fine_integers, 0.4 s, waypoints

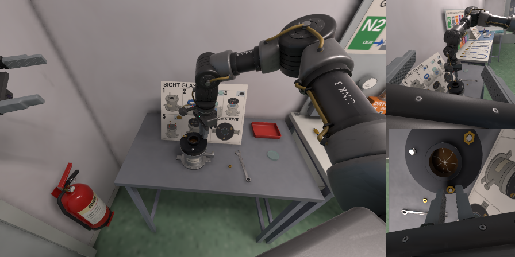R 569 -233 152, 0 0 -100, 99 11 0, 18. L 554 181 476, 0 -100 4, -94 -1 -34, 110. Base. Camera 128 -28 635, 69 -25 -68, -34 -94 0
56884,-23314,15194,-20957,-23381,-42,1775,55429,18091,47576,9986,-14314,14845,11000,0,0,0

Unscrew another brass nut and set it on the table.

56863,-23386,15436,-29622,-10429,-54,1775,55421,18050,47580,9988,-14318,14844,11000,12,-1,-2
